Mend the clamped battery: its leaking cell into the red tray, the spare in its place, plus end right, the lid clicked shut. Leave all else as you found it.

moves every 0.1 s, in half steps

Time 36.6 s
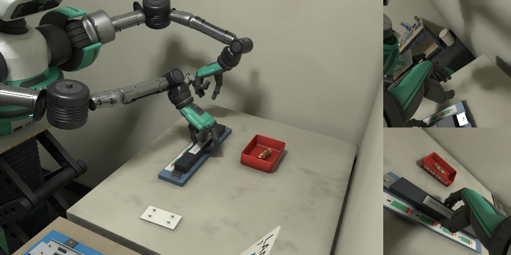C529 R521655497505600497588494453029t515523624i524567625m506568625r490543555l478542551e437604450 L526638551501600500589499454029t515475625i524432625m507431626r491460566l478461559e479576580

R501502497
R501494497
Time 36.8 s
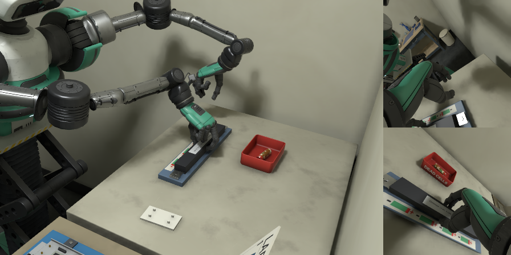C529 R521655497504600497588495453030t515523624i524567626m506568625r490543555l478542551e437604450 L526639551501600500589500454029t515475625i524432625m507431626r491460566l478461559e479576580

R501490497
hold
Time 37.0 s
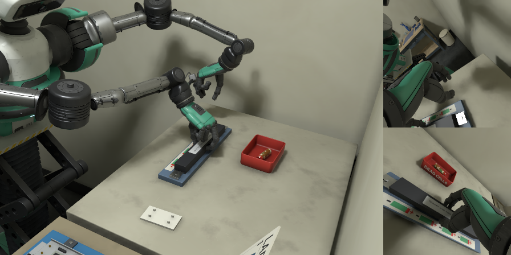C529 R521655497504600497588495453030t515523624i524567626m506567625r490543555l478542551e437603450 L527639551500600500589500454029t515475625i524432625m507431626r491460566l478461559e479576580

hold
Rt501519495i499491497m500491496
R501494497t499500500i500499500m500499500
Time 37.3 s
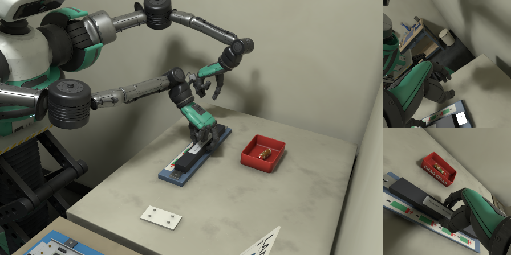C529 R521654497504600497588495453031t515522624i524568626m507568626r490543555l478542551e437603450 L527638551500600500589500454029t515475625i524432625m507431626r491460566l478461559e479576580

Rt500499500i500501500m500501500
R500490500t500499500i500502500m500502500e500504500
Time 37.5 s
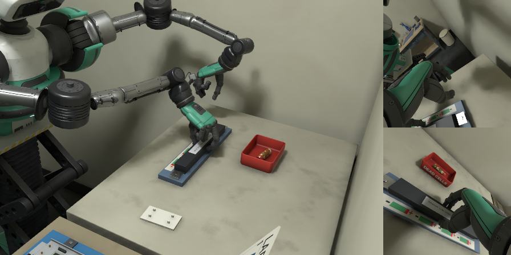C529 R522654497504600496588495452034t515519624i524568626m507568626r490543555l478542551e437603450 L527638551500600500589500454029t515475625i524432625m507431626r491460566l478461559e479576580

R500480500499500498500t500500499i500503500m500503500
R500468500t500499500i500503500m500503500
